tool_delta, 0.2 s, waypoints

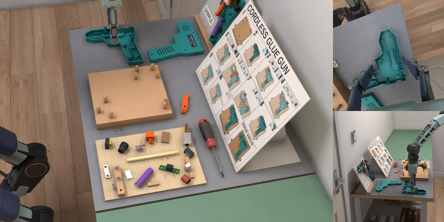R -151 1018 1302, 0 100 0, -17 0 99, 90. Base. Camera 1880, 2 73 68, 100 -3 0

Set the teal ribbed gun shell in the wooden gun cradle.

R500501512500500500500 B500500500
